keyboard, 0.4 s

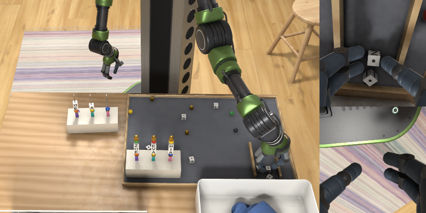R -207 1596 1721, -1 100 0, -62 0 -78, 27, tips 0 -23 145, 12 22 147, -12 22 147. L 390 1248 905, 0 100 0, 100 0 3, 21, tips 0 19 145, 12 -19 146, -12 -19 146. Base. Camera 2102, 2 73 68, 100 -2 0

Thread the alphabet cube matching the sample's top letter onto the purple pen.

R> x1 L> f3 x4 thumb 0 -4 0 index 0 6 0 middle 0 3 0
